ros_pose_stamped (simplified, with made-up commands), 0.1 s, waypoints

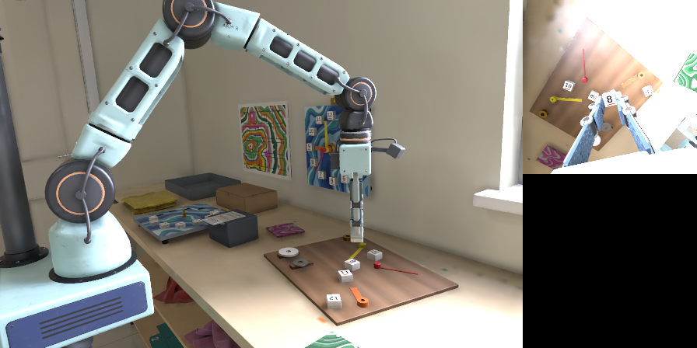R 528 -184 134, 0 0 -100, -76 -65 0, 24. Base. Camera -52 -710 404, 54 82 -18, 83 -55 -7
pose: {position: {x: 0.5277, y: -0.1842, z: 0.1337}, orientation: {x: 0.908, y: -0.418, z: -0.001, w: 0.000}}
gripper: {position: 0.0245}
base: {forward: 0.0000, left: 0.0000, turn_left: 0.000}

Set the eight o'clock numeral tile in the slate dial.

pose: {position: {x: 0.5271, y: -0.1842, z: 0.1335}, orientation: {x: 0.908, y: -0.419, z: 0.002, w: 0.002}}
gripper: {position: 0.0000}
base: {forward: 0.0037, left: 0.0356, turn_left: 0.002}
